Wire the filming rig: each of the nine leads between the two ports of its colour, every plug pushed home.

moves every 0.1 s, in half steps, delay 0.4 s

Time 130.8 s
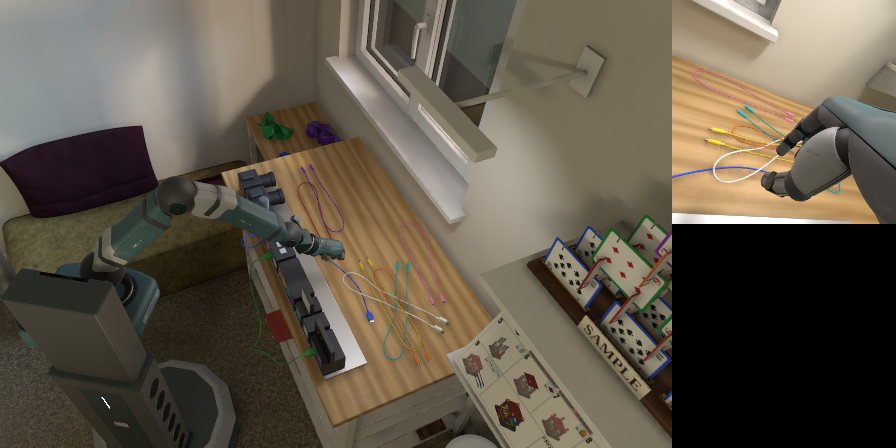C549 R512843516511597523599489500014t515527624i515567626m506543574e411741483

R500500500
hold
hold
Rt500496501i499505501
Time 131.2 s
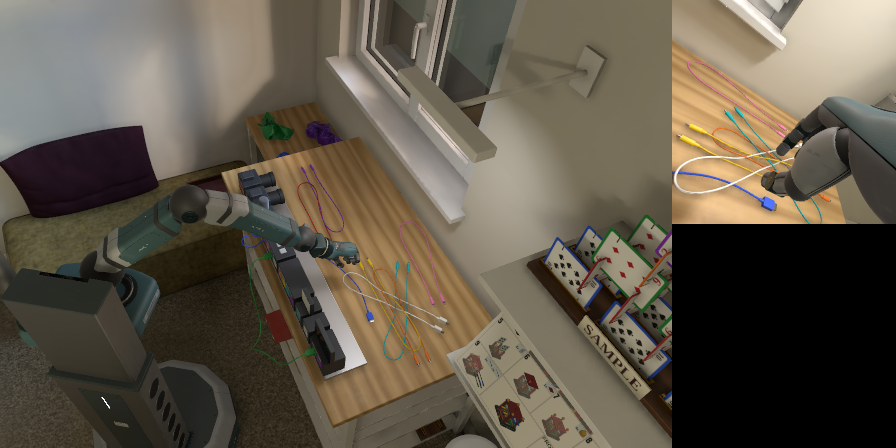C549 R524845513517598510597481516014t515527624i515567626m506543574e418748482

Rt500484502i499518502
Rt500471501i499530500
Rt500467498i500531497
Rt500475496i501521496
hold
Ri501504499
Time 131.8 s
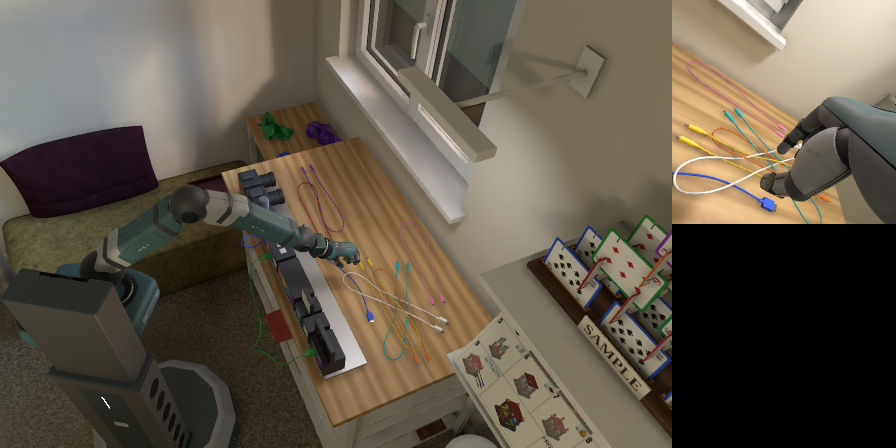C549 R524845512518598510597481516021t515522625i515573627m506543574e418748482

hold
hold
hold
hold
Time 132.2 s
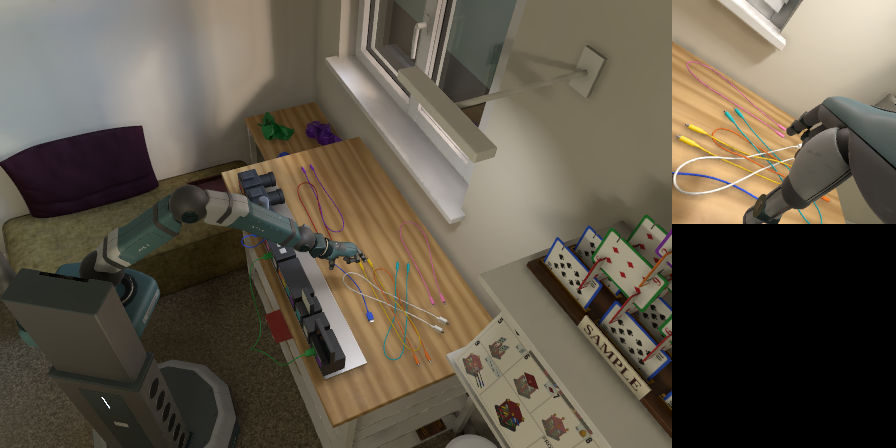C549 R524845513518598510597481516069t515490623i515604624m506543574e418748482

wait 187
B503500503
B513500513
B528501528
R498502507 B542502543
R498502507 B552502552
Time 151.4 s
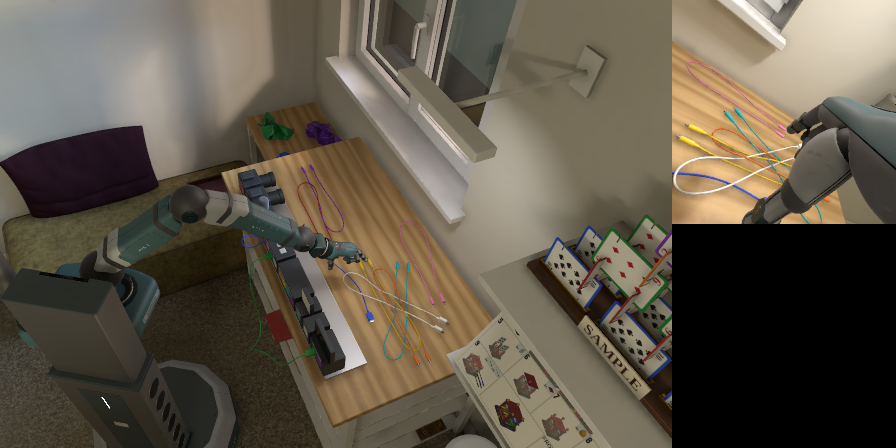C549 R524845513518598510597481516072t515488623i516606624m506543574e418748482

B557503556
R500498500 B557503558
B552503553
B542502541
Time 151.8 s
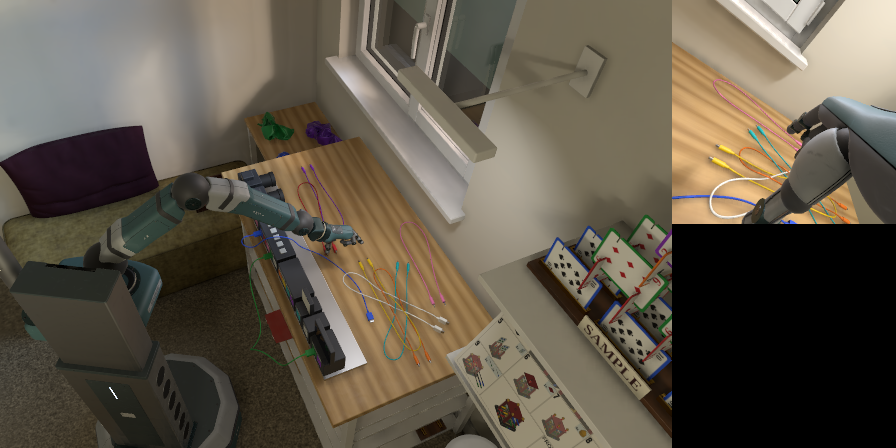C549 R522845530517598511596481521072t515488623i516606624m506543574e416748498

R500498494500500500500 B529501528
B513500512
R503498495
hold
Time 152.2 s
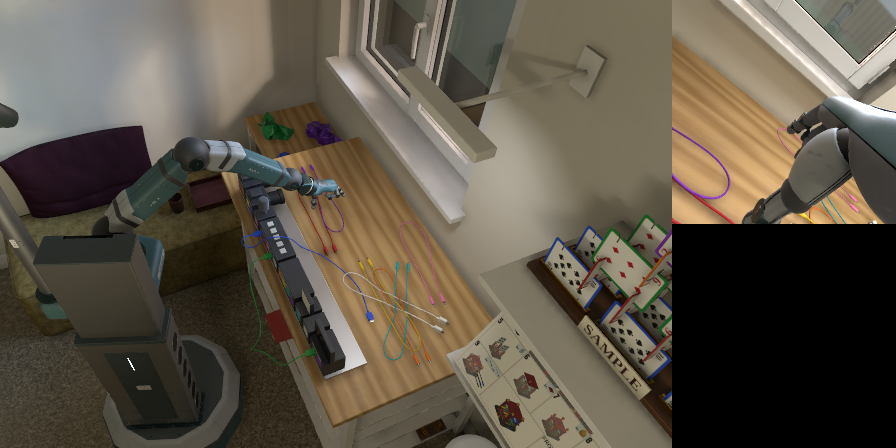C549 R505845589515598514590481539072t515488623i516606624m506543574e409748533

hold
hold
hold
R499500498
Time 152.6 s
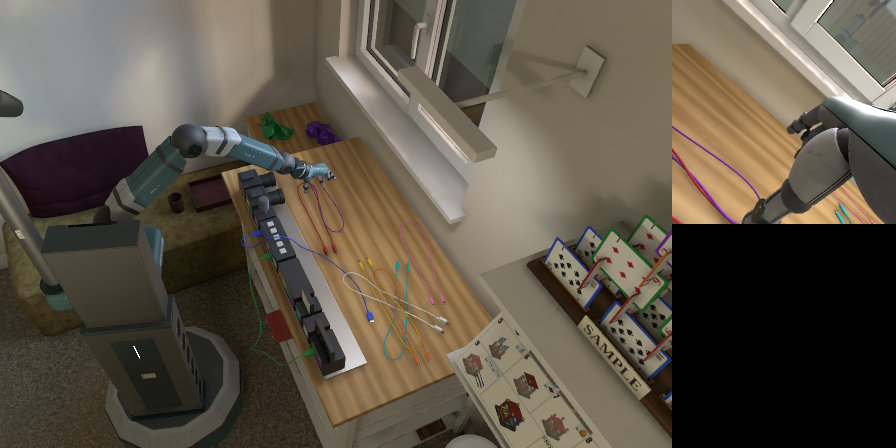C549 R499845604514598514588481544072t515488623i516606624m506543574e406748543

hold
hold
hold
hold
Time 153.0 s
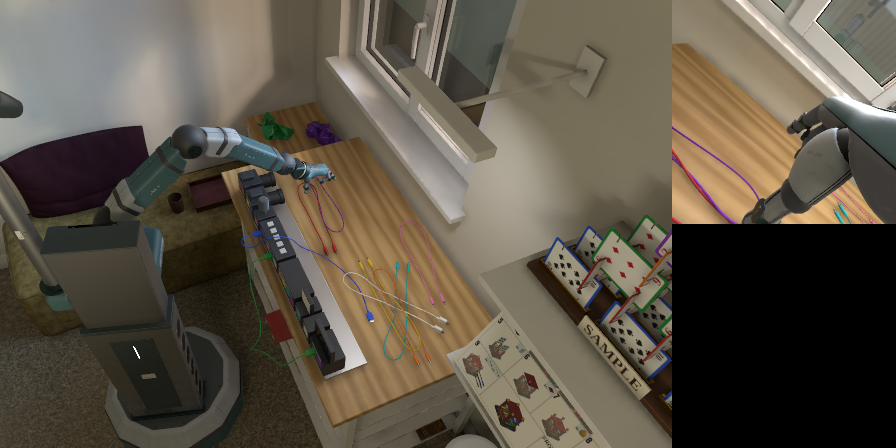C549 R499845603514598514588481544072t515488623i516606624m506543574e406748543

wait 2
R509508486500502500500t500513502i499494502
R520520469498504501500t501517500i500489502
R533532444496508501500t501517496i500489501
R547540424494510502500t500513490i500489498
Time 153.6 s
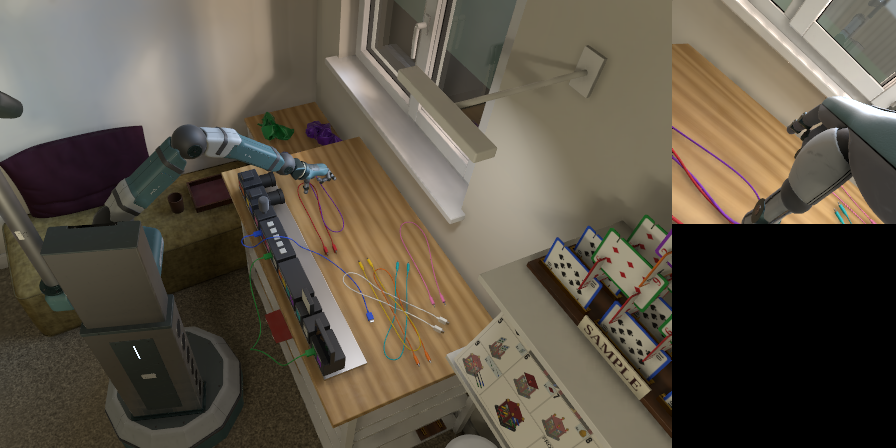C549 R499845603514598514588481544072t515488623i516606624m506543574e406748543

R557544407493512504500t501512484i500490492
R563542399493514504500t500510487i500487484
R565540395493514504500t501512491i501489484
R565538395493512504500t501510497i501490490
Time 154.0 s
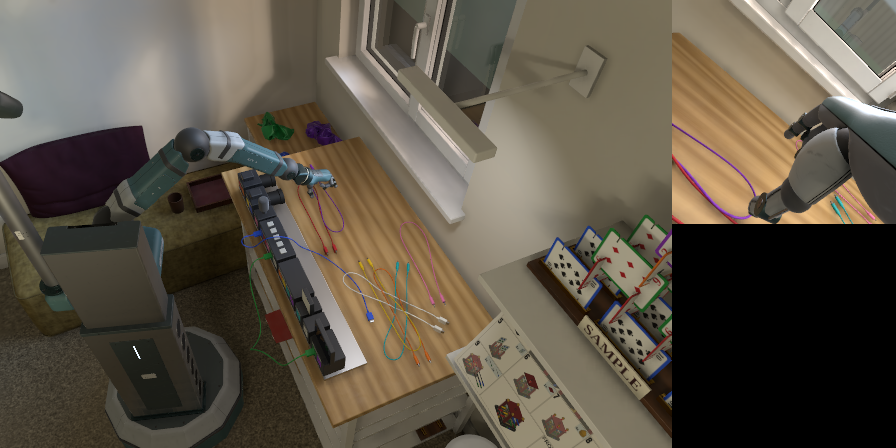C549 R502848598514598513589482542054t515501624i515597626m506543574e409750541

R563540396493512504500t500506499i501490496
R562542400493512504500t500502500
R557550410494510502500i501495500
R549560422496508501500i500496500
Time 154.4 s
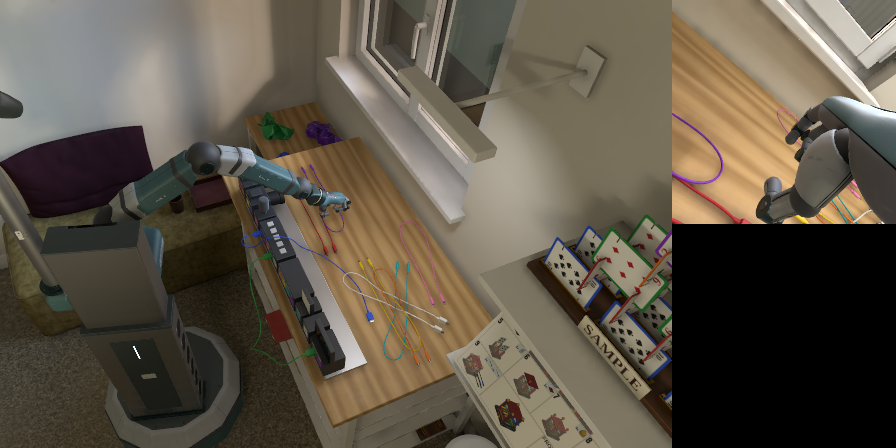C549 R514857579512599507593486534031t516516608i515581614m506543574e417758535

R538568434497508503500
R530568447498508501500t500503500i500498500
R521554463t500501499i500498499
R514534477499502498500t501503499i501496499m500500497
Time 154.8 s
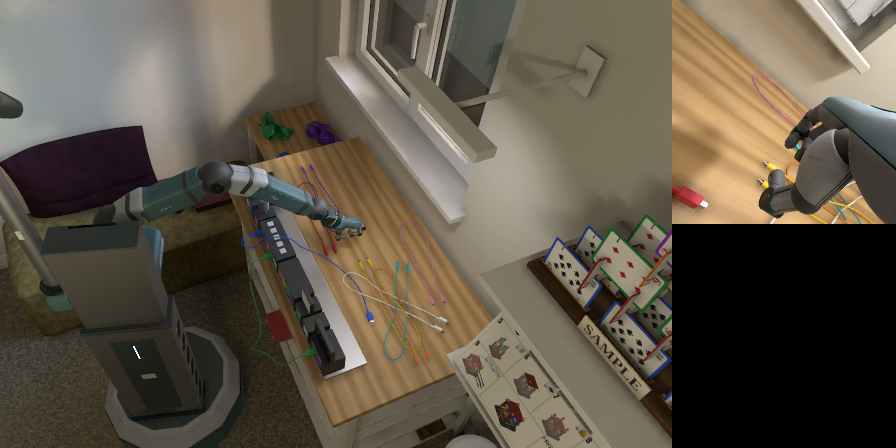C549 R528866557509600501596491526018t517523607i517570608m506543574e426770527

R506516489t500500499i500499500m501500500
Rt500502499i500498499m500500499
Rt500501501i499502501m500500502
Rt500501501
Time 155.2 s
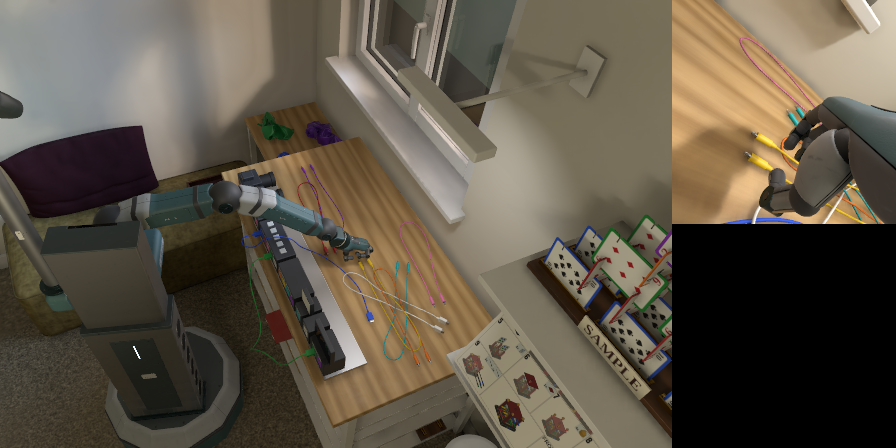C549 R536881544507600498598494521015t517525607i517567608m506543574e431784523

R500500500
R504508505
R509518511499498498500
R513528515497494500500
R513534515497494500500
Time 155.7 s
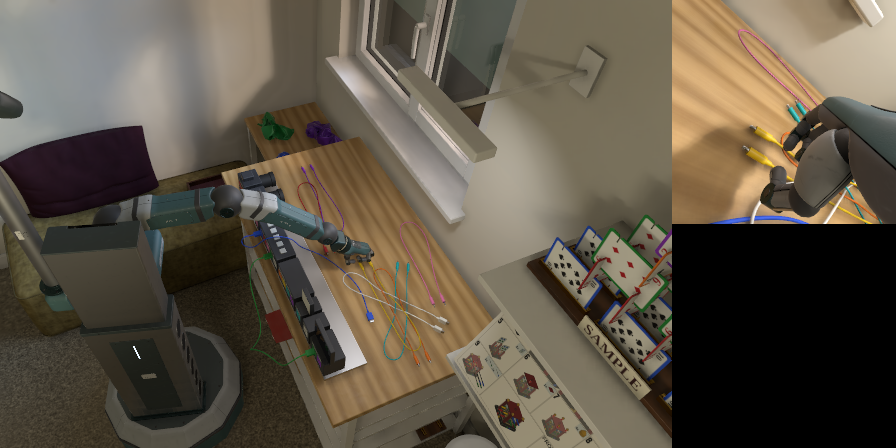C549 R537883542507600498598493520013t517527606i517566608m506543574e431786522

R509534511
R504528505499498498500
R501520502
R500514500
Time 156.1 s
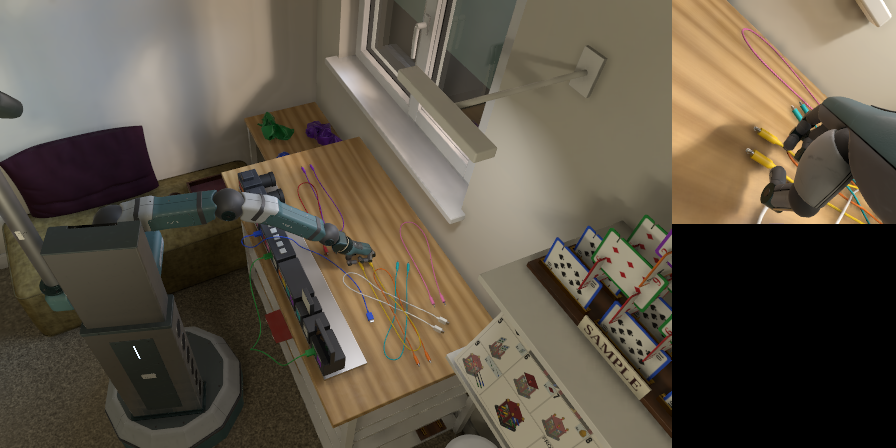C549 R538886544508600497597493522013t517527607i517567608m506543574e432792523

R500508500
hold
hold
hold
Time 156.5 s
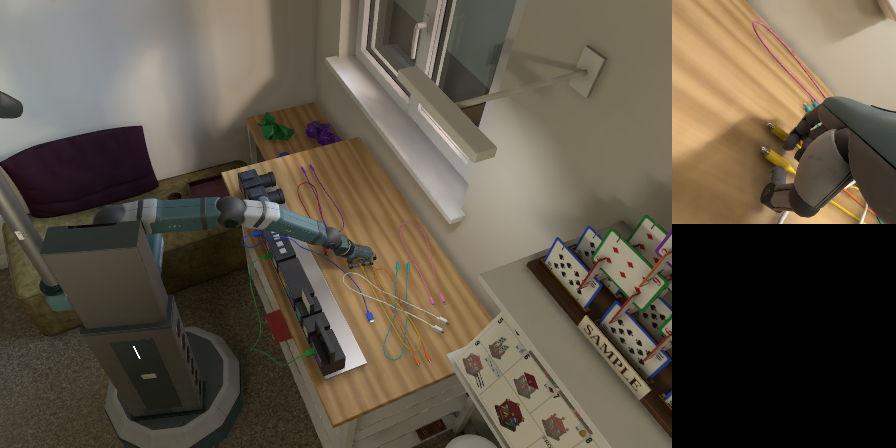C549 R540893545508600496597493524013t517527607i517567608m506543574e432800524

Rt501505500i501495500
hold
Ri501495500
Ri501495500
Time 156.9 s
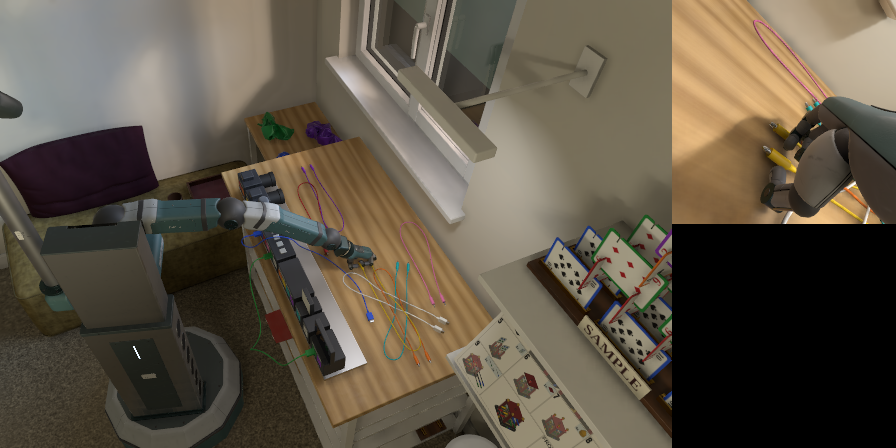C549 R540894546508600496597493524013t517527607i517567608m506543574e432801524

Rt500501500i501495500
Rt499497500i500495500
Ri500495500
Ri500495500
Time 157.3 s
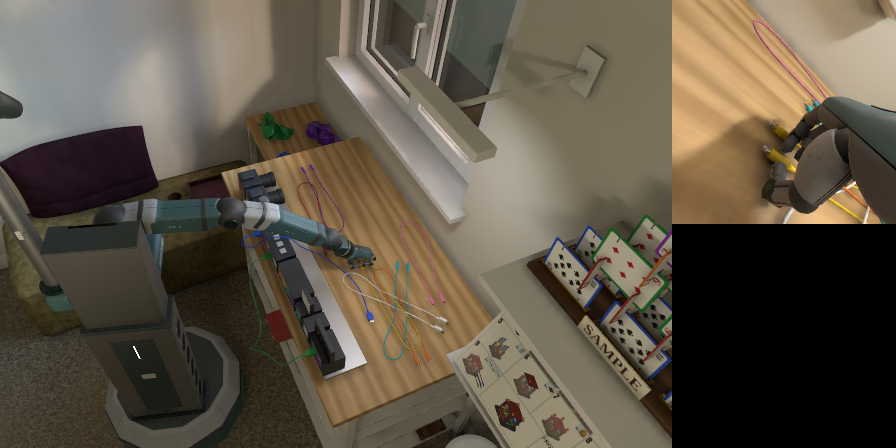C549 R540894545509600496597493524007t518531607i518563608m506543574e432801524

Rt500498500i501495500
Rt500501499i500499499
Rt501504499i501498498m500500498
Rt500504500i500497500m500501500
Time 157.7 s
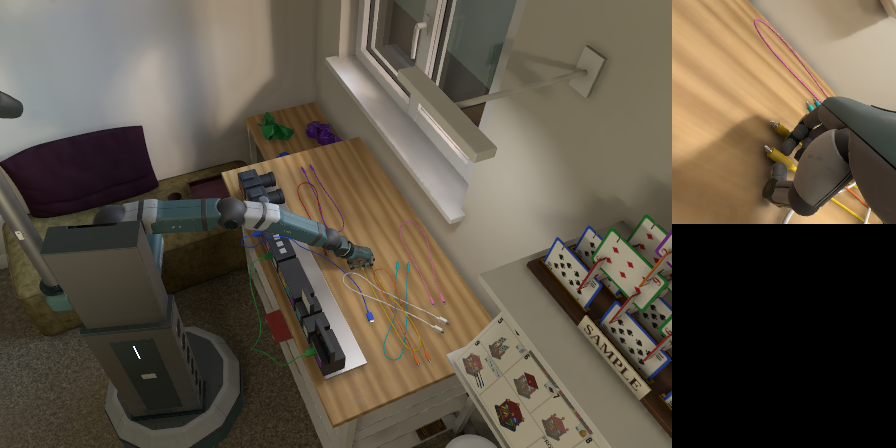C549 R540894546508600496597493524005t517530607i518557608m506543574e432801524

Rt500504500
Rt500500499i500499499m500500501
Rt501502498i501497496m500500498
Ri501496496m500500497
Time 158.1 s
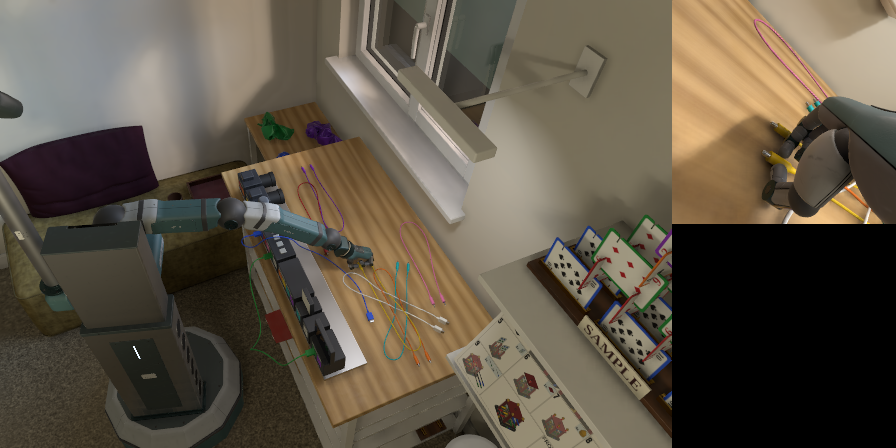C549 R540894546508600496597493524003t517530606i519554607m506543574e432801524

R500500500504504502500t500504499i501495497
R500500500507510505500m500500497
R500500497512518508500m500500497
R500502497518526511500m500500497
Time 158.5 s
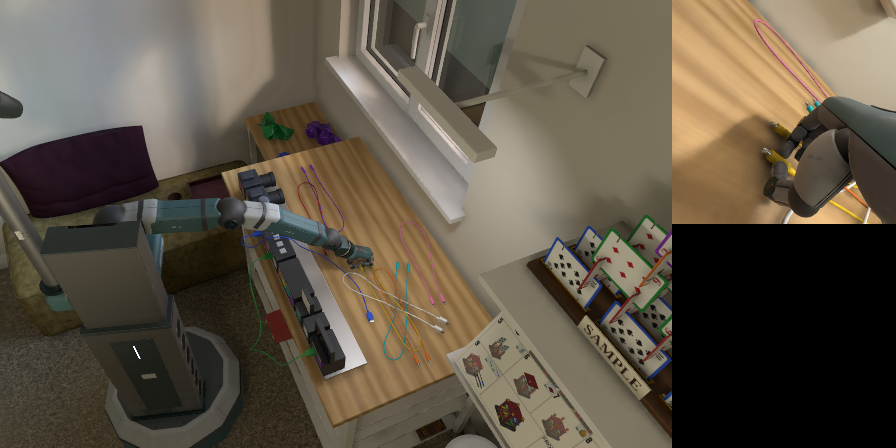C549 R540894546508600496597493524002t518532606i519554608m506544574e432801524

R500502497522532510500
R499502498524534506500m500500497
R497504497525534502500
R497504497526534499500
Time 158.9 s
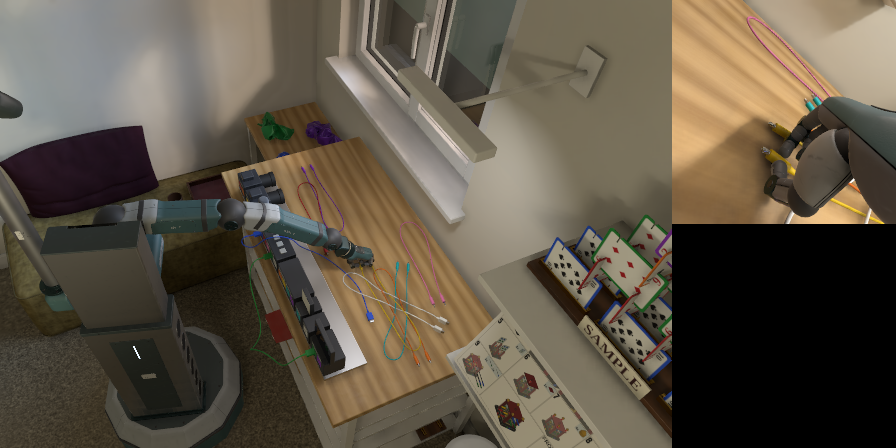C549 R540894546506600499598495519001t518533607i519554608m506544570e432802523

R497504497526532496500m500500497
R497502497527532495500
R497502497527530492500
R497502497529530491500m500501498
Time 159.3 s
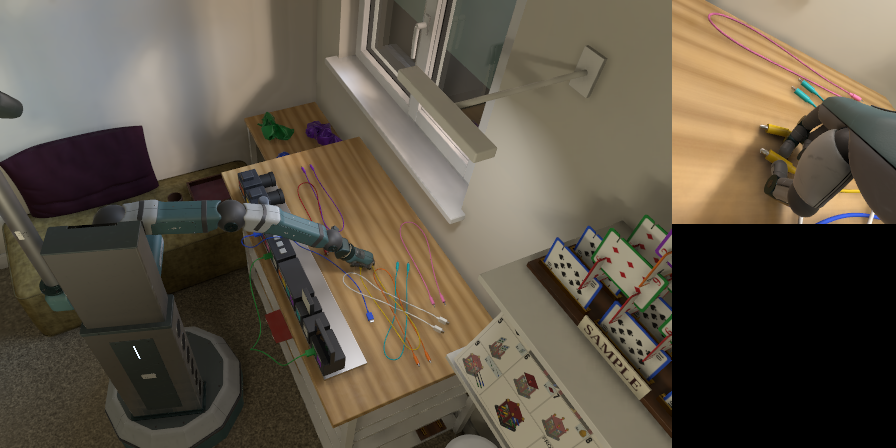C549 R540894546501599516600499496001t518534607i519554608m506544567e432802522

R497504497529528488500
R497504497529526485500
R497504500528522486500
R497504500522516489500
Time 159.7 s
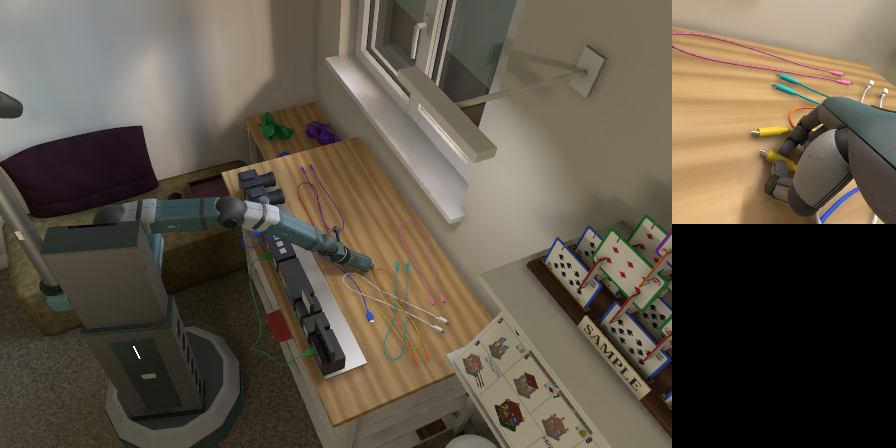C549 R540894546512592536595499469000t518534606i519554608m506544564e433798522

R497504500513510494500
R500502500
R500502500
hold
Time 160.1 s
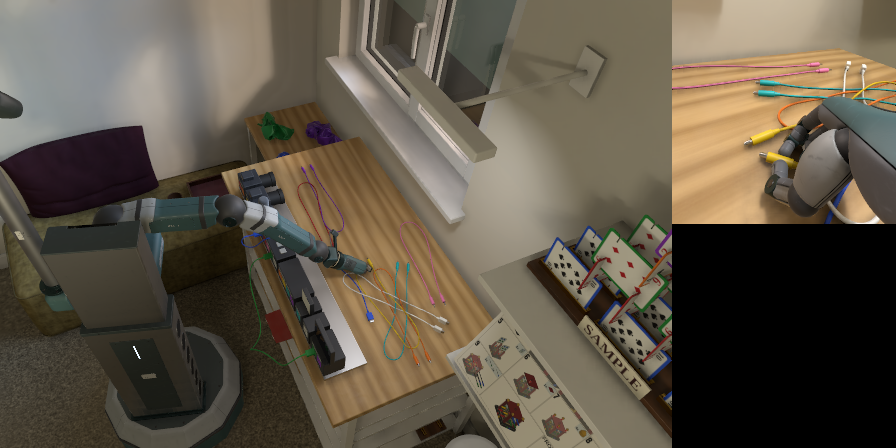C549 R540894546528582550588499452001t518534606i519554608m506545562e432796521

hold
hold
hold
Rt500505497i502491495m500500502
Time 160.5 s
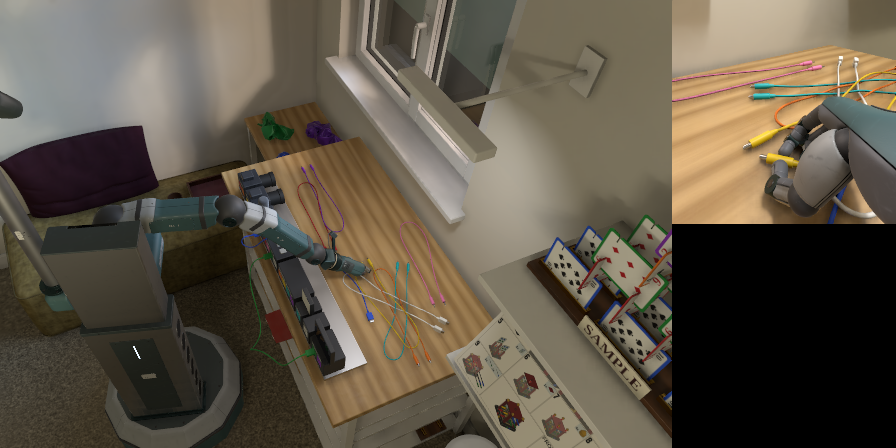C549 R540894546534577554585500447001t518534607i519554608m506545562e433796521

Rt500510494i502486491
Rt500512493i502485490m500500501
Rt501513493i501484490
Ri502484489m500500499
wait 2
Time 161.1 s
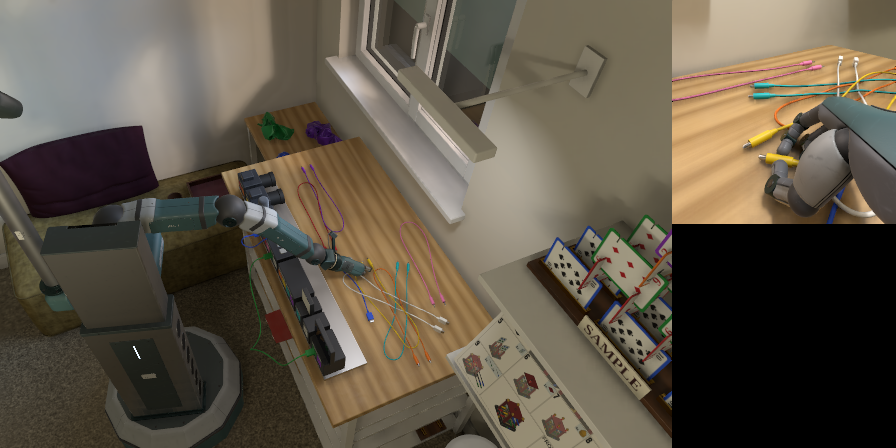C549 R540894546534577554585500447001t518534607i521554608m506545563e433796521

hold
R500494500
R500486500
R497472500
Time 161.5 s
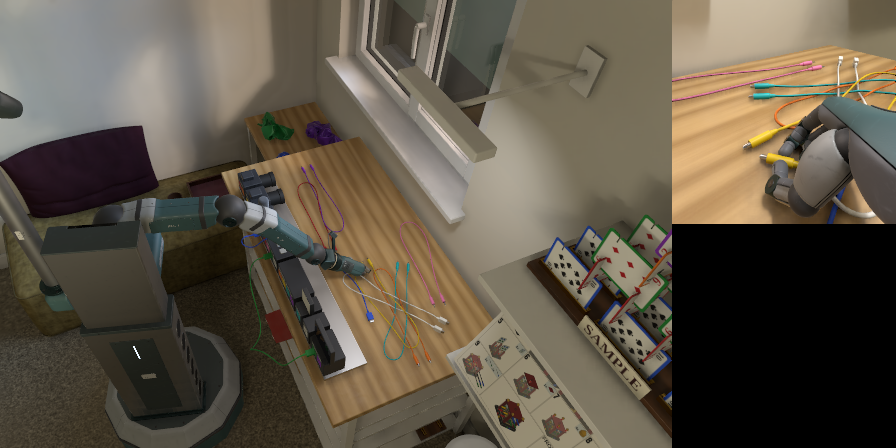C549 R540894546534577554585500447001t518534607i519554609m506545563e433796521

R493460498
R482448492
R467440487500502500500
R452430481
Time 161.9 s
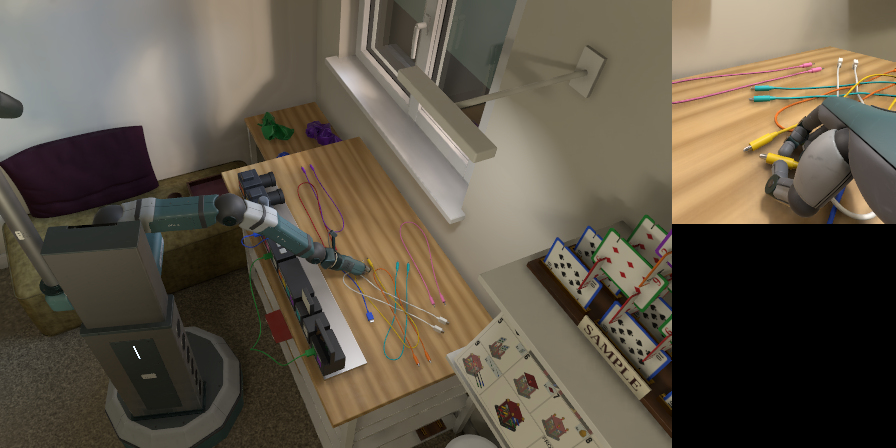C549 R540892546534577554585500447000t518534607i519554609m506545563e432794521

R442424476500502500500
R437422473500502500500
R438420472500504500500
R440410471
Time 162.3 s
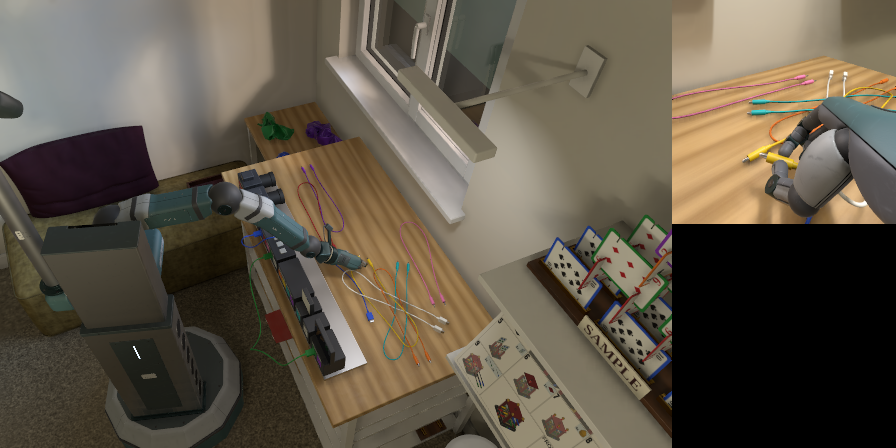C549 R534881544535577554584500446000t518534607i519554609m506545563e431782520

R444400469498504501500
R448396468500504500500
R458390468500506500500
R476386470500506497500
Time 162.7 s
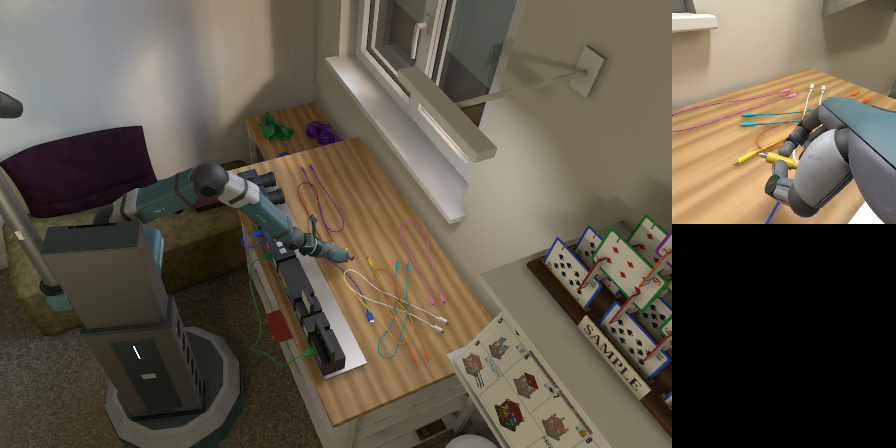C549 R523866539536576553583499445000t518534607i519554609m506545563e423760518

R496382474500504494500
R513382478501504492500
R521380479501504489500
R524378479499504487500
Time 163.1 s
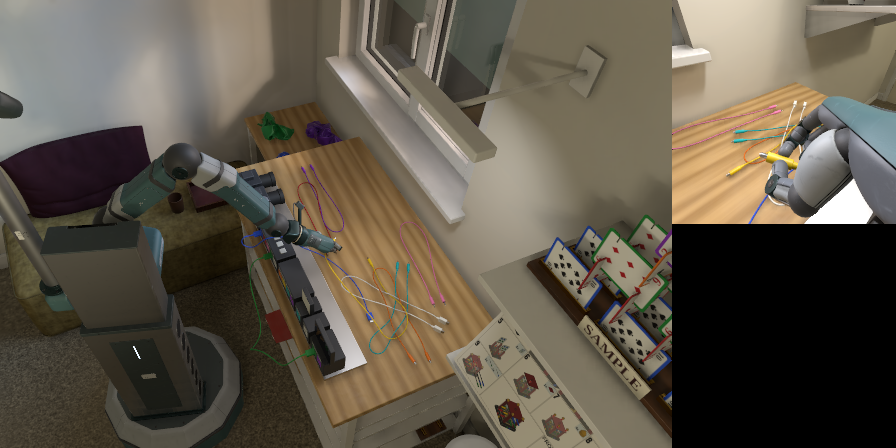C549 R511841531539576552581499441000t518534607i519554609m506545563e408740514

R525380480499504487500
R528380483500504484500
R529380485501504483500
R529378485501502480500
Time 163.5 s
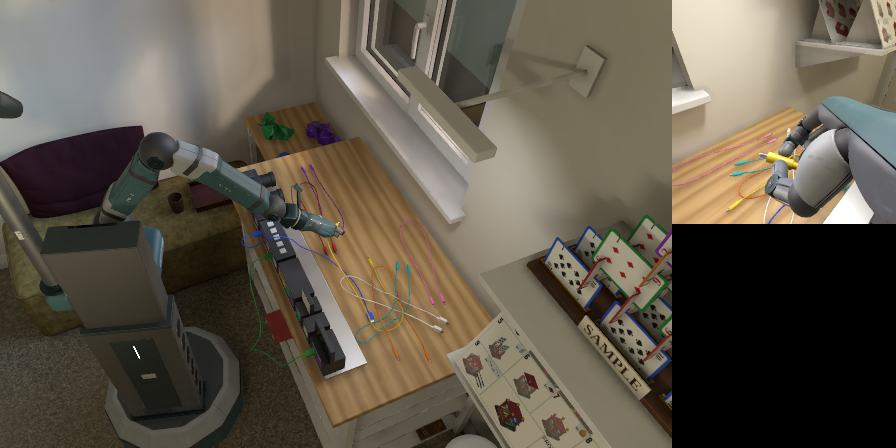C549 R514815526546573551579493439000t518534607i519554609m506545563e396730511

R528380486500502479500
R526386488500502479500
R525396489501502480500
R520420493500502484500
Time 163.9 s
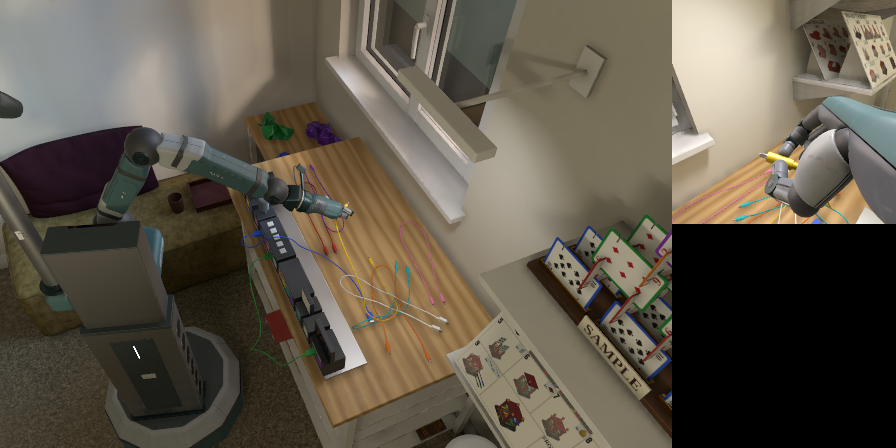C549 R521788522555566550576484437000t518534607i519554609m506545563e388725510

R512450495499500490500
R506476498500500494500
hold
hold
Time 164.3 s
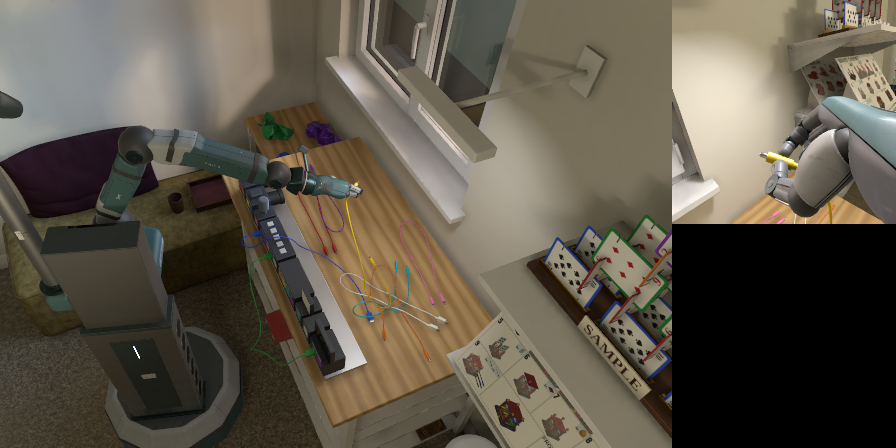C549 R527764520565558550572474436000t518534607i519554609m506545563e385724509

hold
hold
hold
hold
